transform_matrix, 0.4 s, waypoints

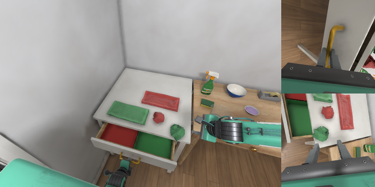R 566 -145 998, 50 38 -78, 84 -1 54, 50. L 413 179 674, 75 -1 -66, 66 0 75, 12. Base. Head 16 44. Camera 136 21 1586, 69 20 -70, 28 -96 0
right matrix: -0.196 0.844 0.500 0.566 0.927 -0.008 0.376 -0.145 0.321 0.537 -0.780 0.998; gripper: 0.050
left matrix: 0.008 0.660 0.751 0.413 1.000 0.002 -0.013 0.179 -0.010 0.751 -0.660 0.674; gripper: 0.012
base: 0.000 0.000 0.000
head: 0.279 0.767

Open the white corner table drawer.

right matrix: -0.198 0.839 0.507 0.565 0.926 -0.009 0.377 -0.145 0.321 0.544 -0.775 0.998
left matrix: 0.005 0.673 0.740 0.370 1.000 0.006 -0.012 0.179 -0.013 0.740 -0.673 0.674; gripper: 0.000
head: 0.281 0.767
